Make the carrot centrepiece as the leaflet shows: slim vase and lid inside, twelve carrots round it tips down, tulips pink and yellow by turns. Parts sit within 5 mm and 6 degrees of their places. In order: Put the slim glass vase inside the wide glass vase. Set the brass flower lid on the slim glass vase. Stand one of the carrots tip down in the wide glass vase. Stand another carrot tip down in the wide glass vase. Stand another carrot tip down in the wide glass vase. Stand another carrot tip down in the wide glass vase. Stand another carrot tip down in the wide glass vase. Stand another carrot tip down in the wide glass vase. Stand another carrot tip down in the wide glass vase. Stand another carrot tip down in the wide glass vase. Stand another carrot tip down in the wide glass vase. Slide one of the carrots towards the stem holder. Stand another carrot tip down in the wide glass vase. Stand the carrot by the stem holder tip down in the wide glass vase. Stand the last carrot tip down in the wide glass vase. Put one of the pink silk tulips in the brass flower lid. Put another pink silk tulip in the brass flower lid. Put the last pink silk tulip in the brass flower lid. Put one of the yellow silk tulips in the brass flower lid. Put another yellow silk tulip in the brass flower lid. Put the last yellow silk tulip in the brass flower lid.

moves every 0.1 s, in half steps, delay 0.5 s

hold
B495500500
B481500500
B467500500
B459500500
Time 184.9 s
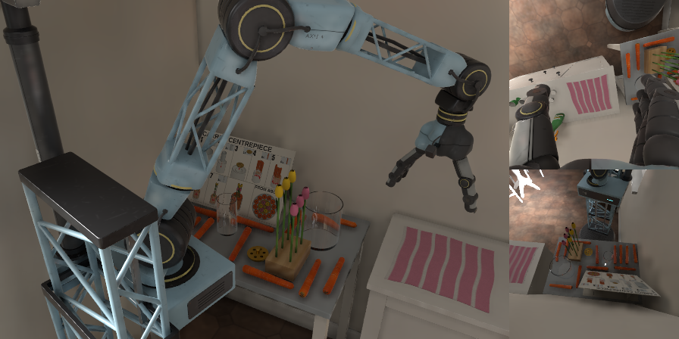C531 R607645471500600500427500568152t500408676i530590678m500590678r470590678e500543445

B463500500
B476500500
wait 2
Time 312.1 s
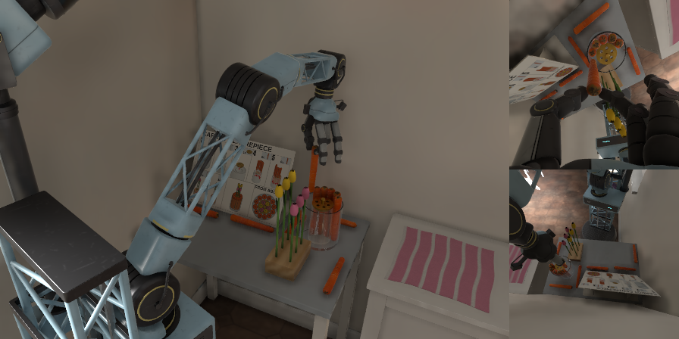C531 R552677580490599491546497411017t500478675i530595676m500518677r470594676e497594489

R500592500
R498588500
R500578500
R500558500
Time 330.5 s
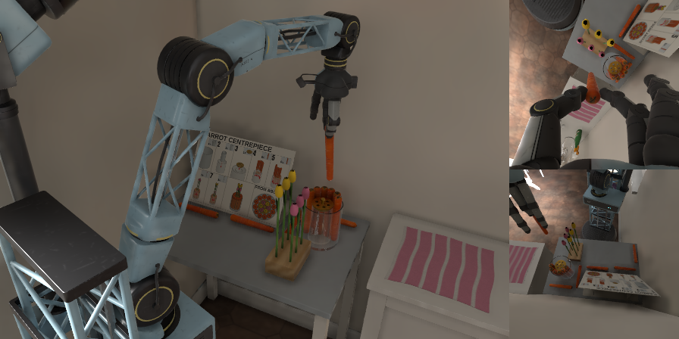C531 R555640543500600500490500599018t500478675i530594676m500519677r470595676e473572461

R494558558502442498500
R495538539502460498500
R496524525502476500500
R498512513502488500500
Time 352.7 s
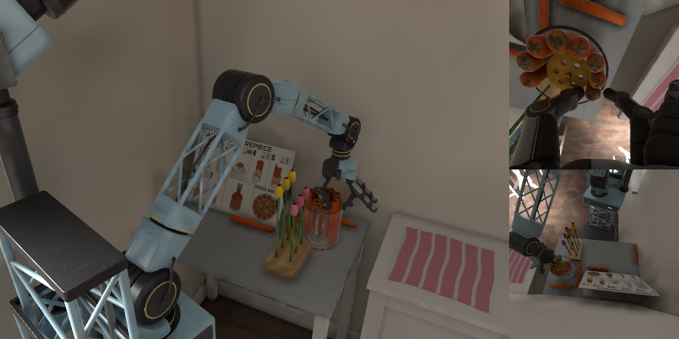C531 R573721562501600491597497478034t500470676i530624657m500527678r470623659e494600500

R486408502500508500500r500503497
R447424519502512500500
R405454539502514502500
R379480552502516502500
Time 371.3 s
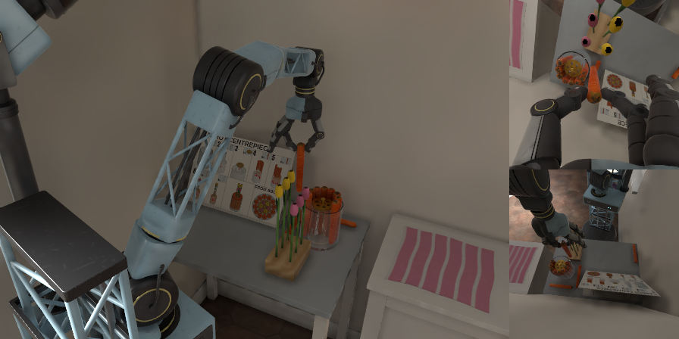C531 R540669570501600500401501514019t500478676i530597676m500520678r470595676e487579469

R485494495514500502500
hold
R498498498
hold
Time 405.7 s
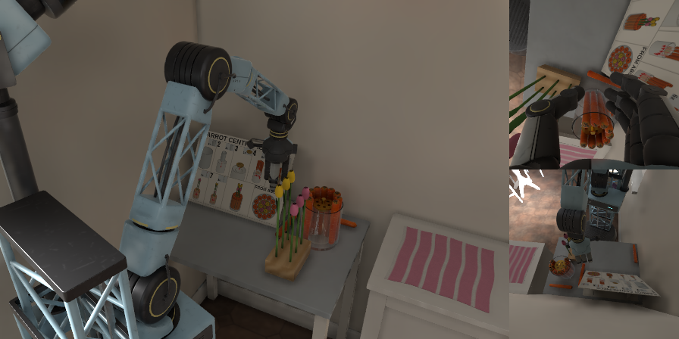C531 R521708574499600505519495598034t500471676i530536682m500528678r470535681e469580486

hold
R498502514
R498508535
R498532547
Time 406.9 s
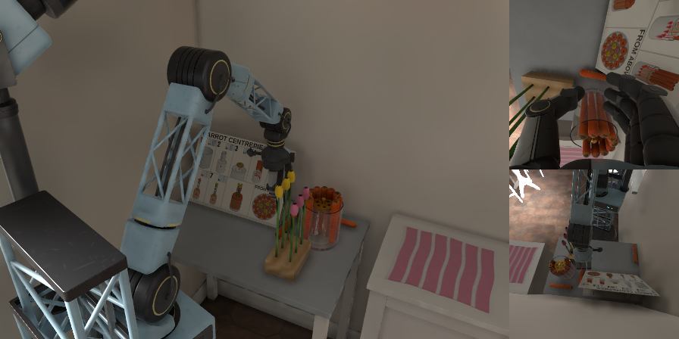C531 R523723582505600505530494595034t500471676i530528678m500528678r470529678e471587499

R501544482
R501522492
hold
hold
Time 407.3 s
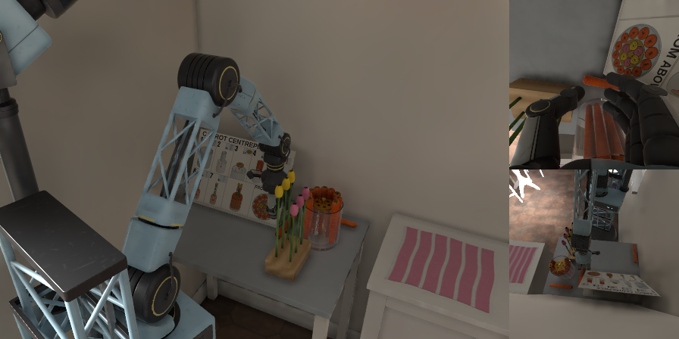C531 R523740576506600505530494595034t500471676i530528678m500528678r470529678e475591502

hold
hold
R498514498500500498500
R498526498499500496500
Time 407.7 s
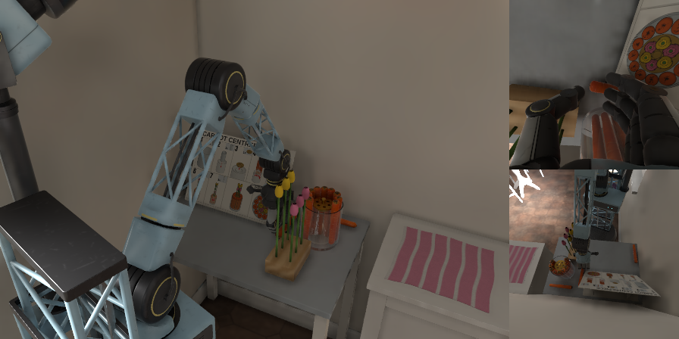C531 R523751572506600505531493595034t500471676i530528678m500528678r470529678e478594505

R498532498
R500528498500500498500
R502522498
R500518500
R500514500
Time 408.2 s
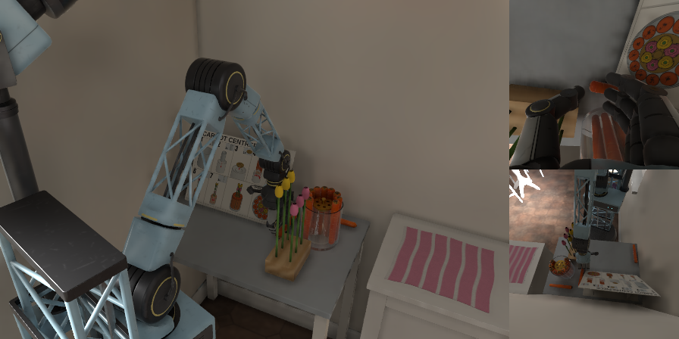C531 R523752572506600505530493595034t500471676i530528678m500528678r470529678e478595506

Rm500502501r500502502
Rm500503502
Rm500505503
R497512496r500503503
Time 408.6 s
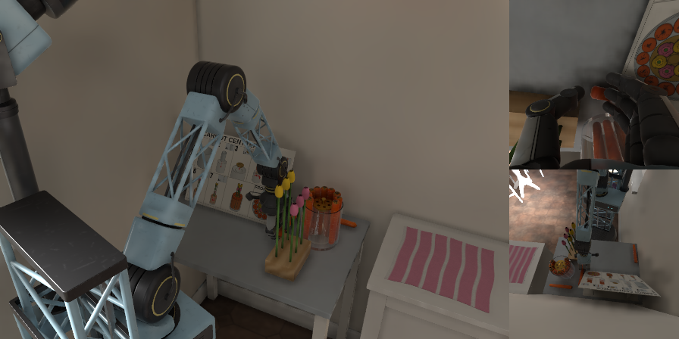C531 R523757572508600505530493595034t500471676i530528678m500528678r470528677e478597509

R494510487m500506503r500504503
R486508476
R478510467
R471510462
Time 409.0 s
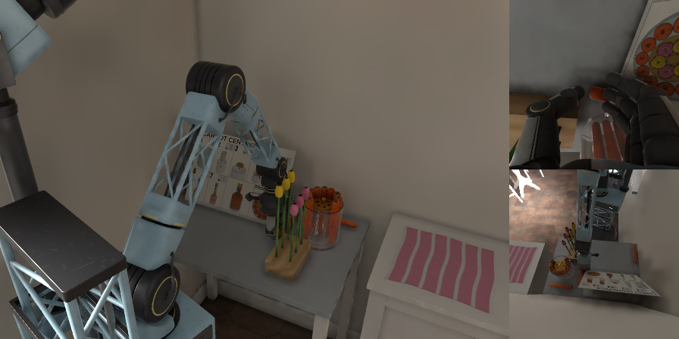C531 R523758572509599506530492595033t500471676i530528678m500527677r470527677e478597509

R466512457
R464512458
R464510458
R466510459
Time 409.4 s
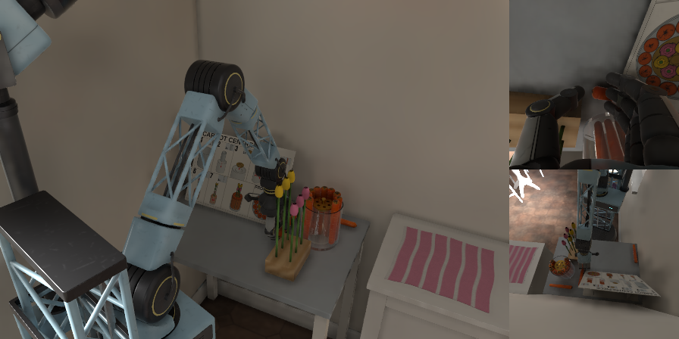C531 R522757570509599506530491595039t500471676i530528678m500533680r470533680e477596508

R464510460
R464510460
R463510460
R463510460
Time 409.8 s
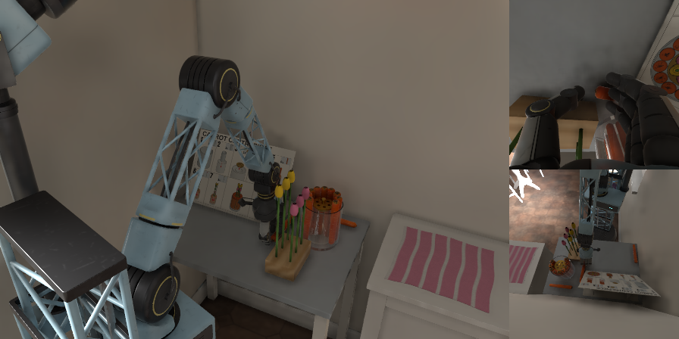C531 R516757563510599507530490595043t500471676i530528678m500537681r470535681e474592505

R465510461
R464510460
R463510462
R461510462
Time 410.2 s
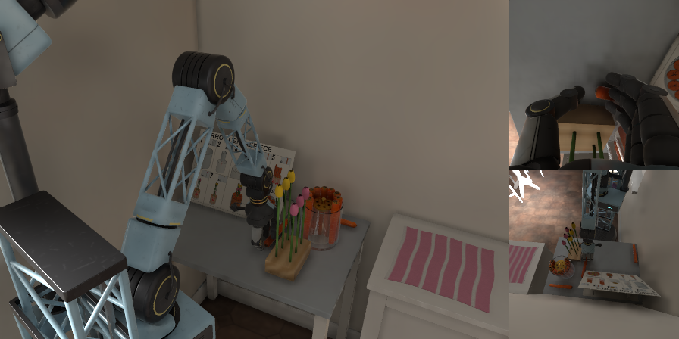C531 R510757555509599507530490595044t500471676i530528678m500538681r470535681e471589501

R463510462
R463510462
R461510462
R461508464
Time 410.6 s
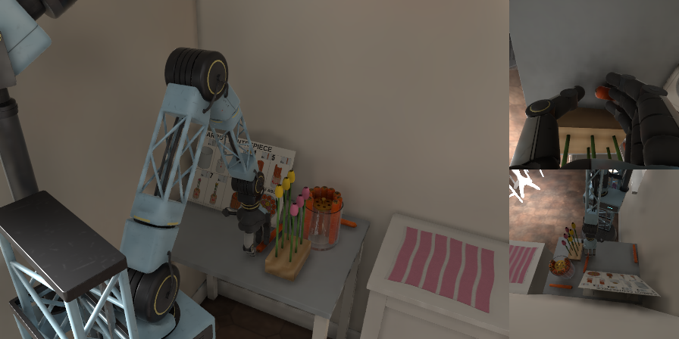C531 R503757548509599507530490595043t500471676i530528678m500538681r470534681e467586498

R466496467
R475480476
R488464488r500495497
R495458495
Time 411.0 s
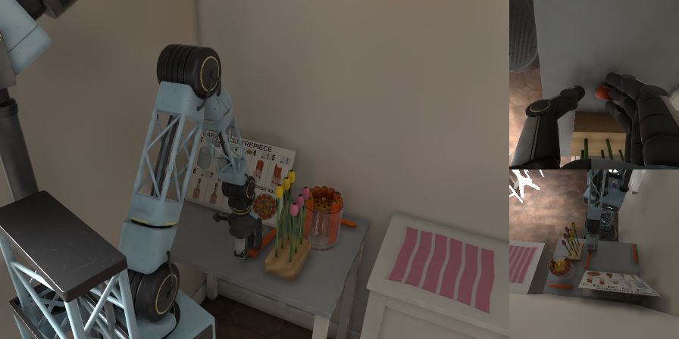C531 R496757541509599507530490595044t500471676i530528678m500538681r470534680e463583496

R500474498m500499500r500498498
R500490500
hold
hold
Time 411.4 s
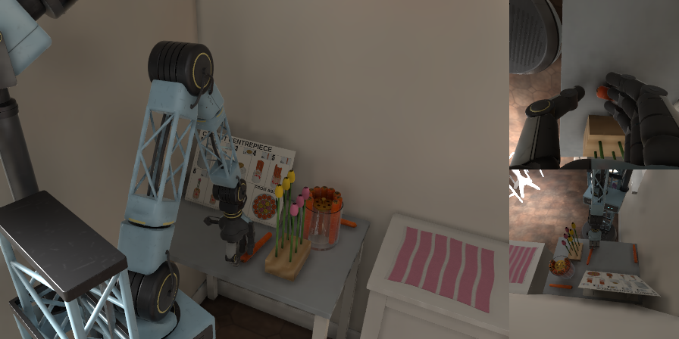C531 R489756535509599506530492595040t500471676i530528678m500534681r470532680e459580492

R507484517
R516468536500502502500
R526446558501504504500
R533430571499504506500
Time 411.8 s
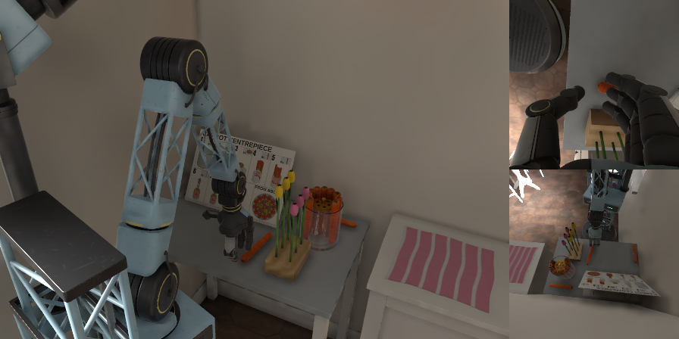C531 R489750534508600505530493595039t500471676i530528678m500533681r470528678e457577487

R536422581499504506500e498498490
R539422585501506506500
R545424585503506506500
R555426584503506506500
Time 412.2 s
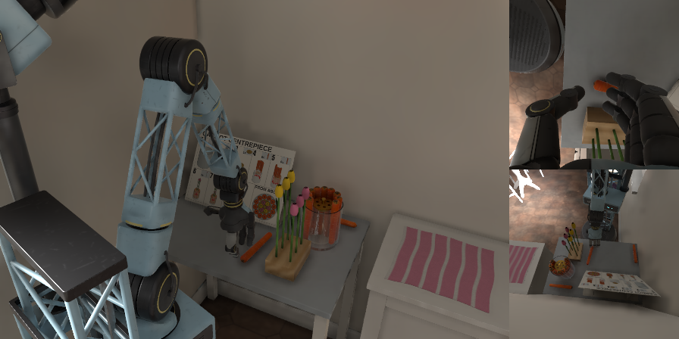C531 R490747538507600505531493595039t500471676i530528678m500533681r470528678e457576485

R567432582503506506500
R574438585505508505500
R582440583507508505500
R583442581507508505500
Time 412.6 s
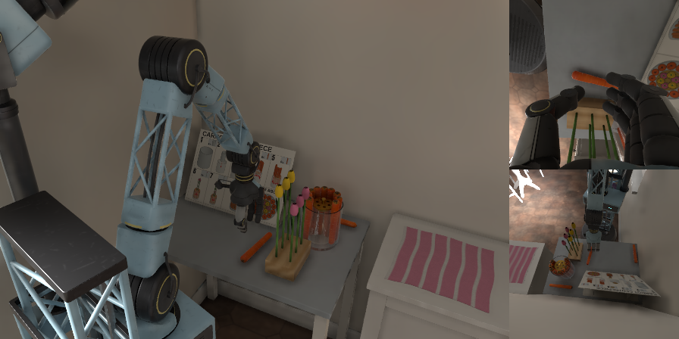C531 R497731554503600505534494594039t500471676i530528678m500533681r470528678e458576483

R592448571507506505500
R602456559507506503500
R616470535
R624486513504502501500
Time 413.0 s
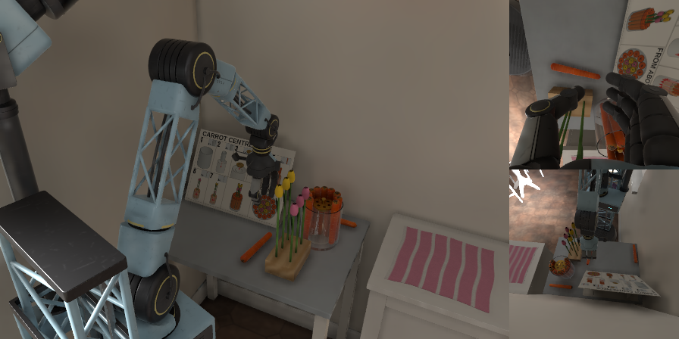C531 R510716572500600507539494592039t500471676i530528678m500533681r470528678e463579487

R629498494
R631504485502502500500
R629504484
R629504485
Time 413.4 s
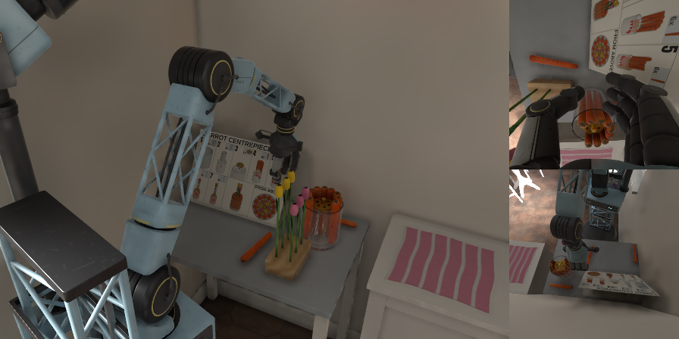C531 R529705587497599511544492590039t500471676i530528678m500533681r470528678e473585494

R629508485
R624516487
R604542492
R579570498
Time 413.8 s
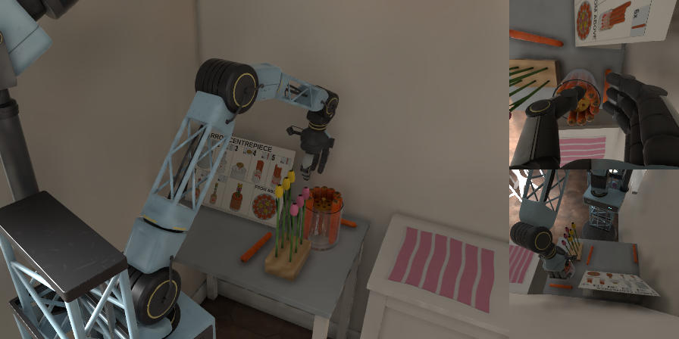C531 R559703587496599512545491589039t500471676i530528678m500533681r470528678e490596499

R550594507
R530602511e527554528
R520602511
R514596512
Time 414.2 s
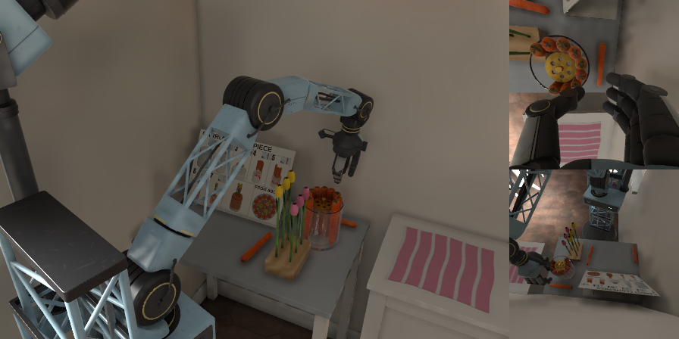C531 R582705585496599512545491589039t500471676i530528678m500533681r470528678e503606501

R510588510
R506578509
R502572510
R502568510
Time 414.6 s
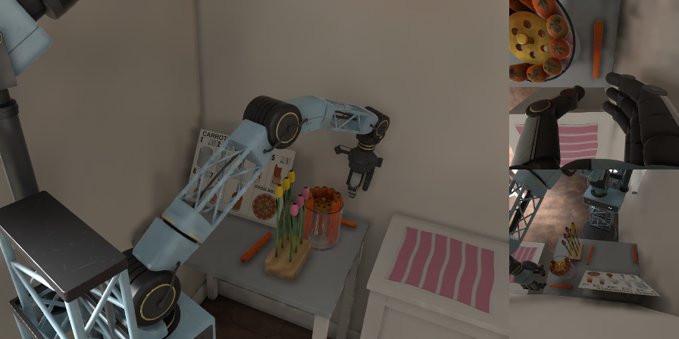C531 R595725586495599512545491589039t500471676i530528678m500533681r470528678e514623507

R501556508
R501544506
R501522504
hold
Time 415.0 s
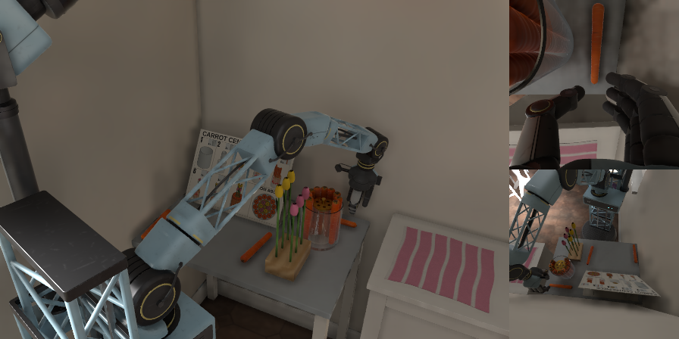C531 R597743588496599512545491589039t500471676i530528678m500533681r470528678e518632511

R500498500
hold
R500502500
R497514505
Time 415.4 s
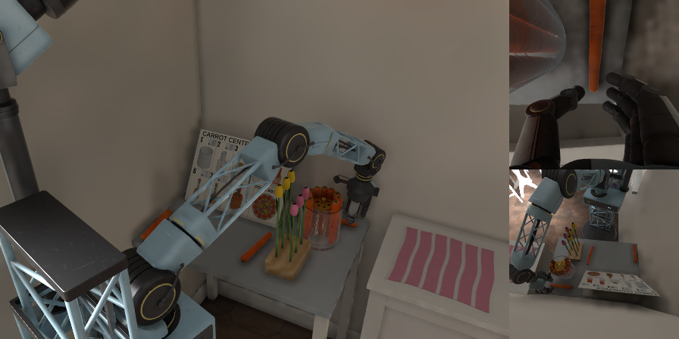C531 R598754589496599512545491589039t500471676i530528678m500533681r470528678e520638513

R495526507
R497532507
R499526504
R498524502
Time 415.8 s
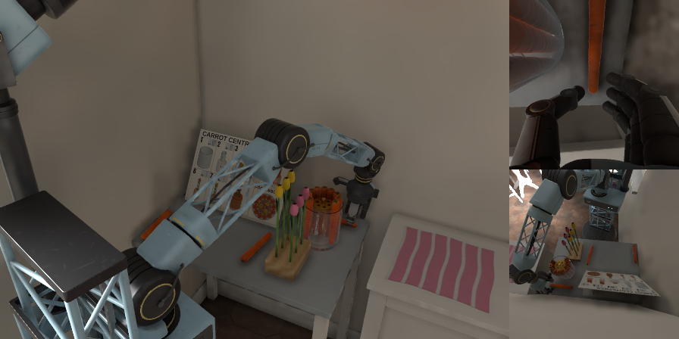C531 R598754589496599512545491589039t500471676i530528678m500533681r470528678e520637513

R498520502
R500512500
hold
hold
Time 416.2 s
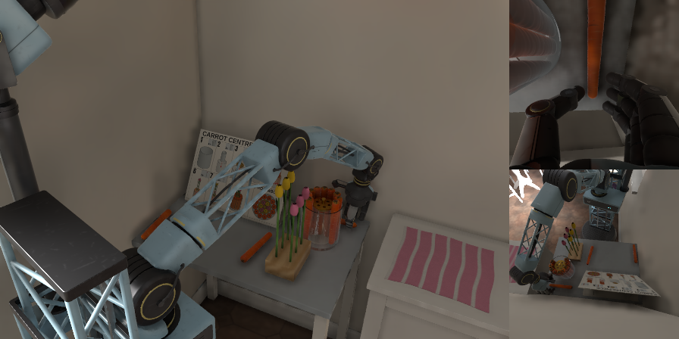C531 R597759591496599512545491589039t500471676i530528678m500533681r470528678e521641514

R500508500t500499501
R500504500
Rt500498502
hold
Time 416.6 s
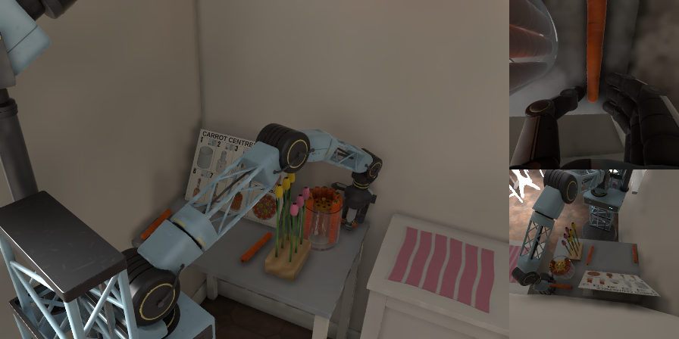C531 R597761591496599512545491589038t500472676i530528678m500533681r470528678e521642515

Rt500497502
Rt500497501
R500506500t500501500m500492498
Rt500503499
Rt500509498m500492498
Rm500492498
Rt500508499m500493498
Rt500505500m500493498
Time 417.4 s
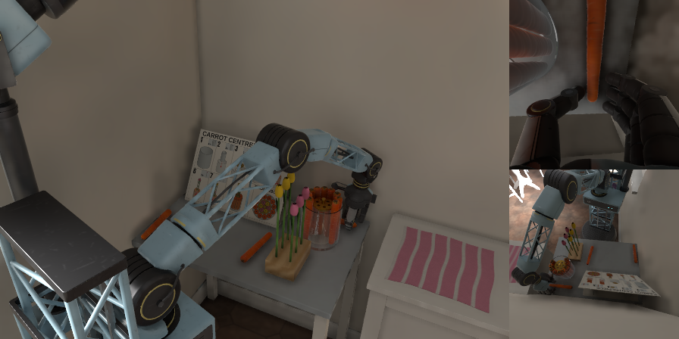C531 R597761591496599512545491589038t500471677i530528678m500533681r470528678e521642514

Rt500505499m500493498
Rt500505499m500493498
Rt500506498
Rm500494498
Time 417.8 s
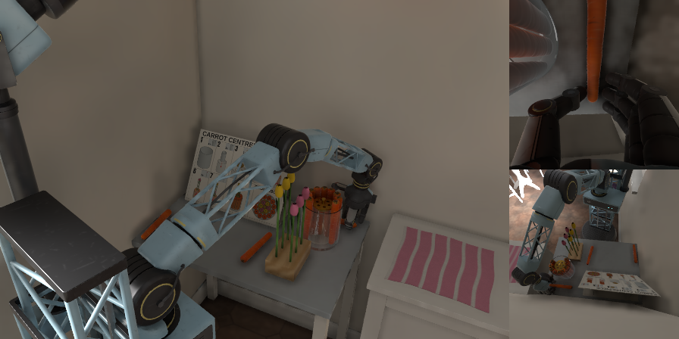C531 R597761591496599512545491589024t500477675i530528678m500524678r470528678e521642514

hold
hold
R508498488498506500500
R516494475496512501500
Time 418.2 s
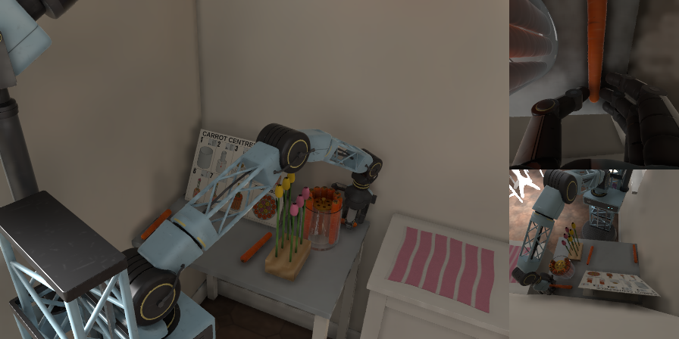C531 R597761591496599512545491589015t500480675i530528678m500519677r470528678e521642514

R521490460494516503500t500506499
R524488451494520503500
R519486446492526503500
R511482445491528506500
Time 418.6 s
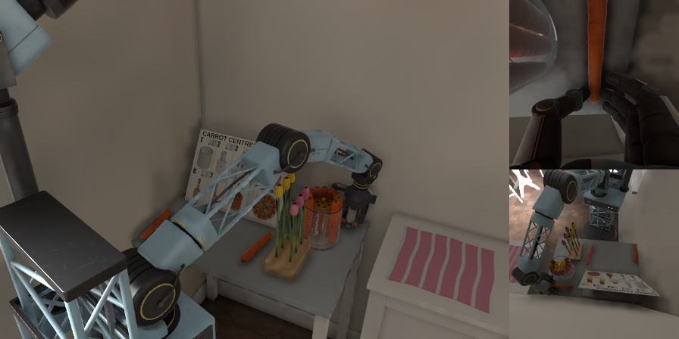C531 R597762591496599512545491589014t500481675i530528678m500519677r470528678e521642514

R503482445491530506500
R496486444490532504500
R486488446494536503500
R478494445496538503500
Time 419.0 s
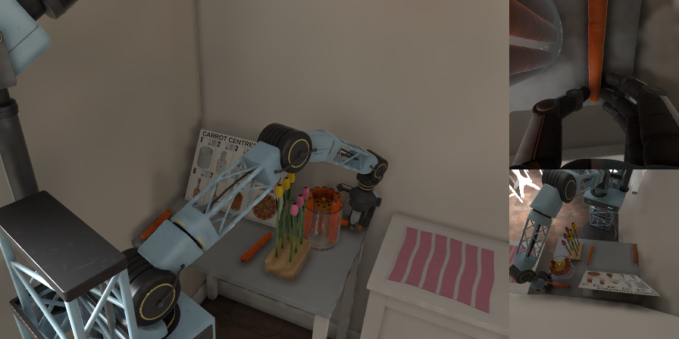C531 R601760583496600509555495584014t500481675i530528678m500519677r470528678e522641513

R476496443496538503500
R472498446496538503500
R473498448496536503500e473464497
R472498446496534503500
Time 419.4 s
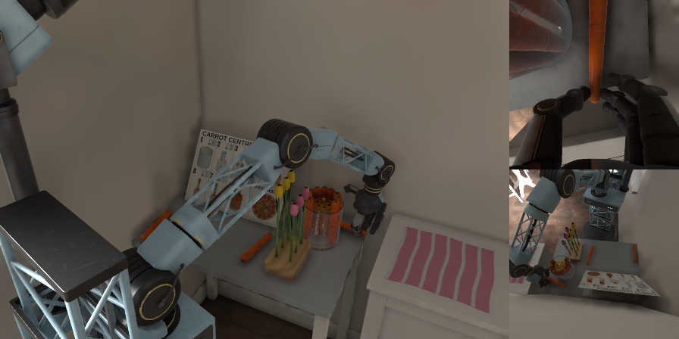C531 R602757572494600504572501570014t500482676i530528678m500519677r470528678e521635510

R469500449496532501500
R469502449498532500500
R469502451498532500500
R467504451498532500500
